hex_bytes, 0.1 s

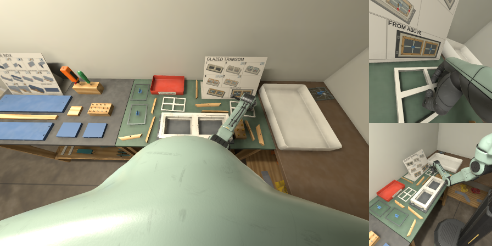R 445 791 538, 0 100 0, 78 0 62, 10, tips 22 35 129, 24 76 130, 8 52 84, -13 48 75. Base. Head 0 62. Camera 788, 0 88 47, 100 0 0

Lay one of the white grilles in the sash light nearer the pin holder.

7FF7F67A4800800800F1F80080080080180480C8008027EF8008037EB800800800800800
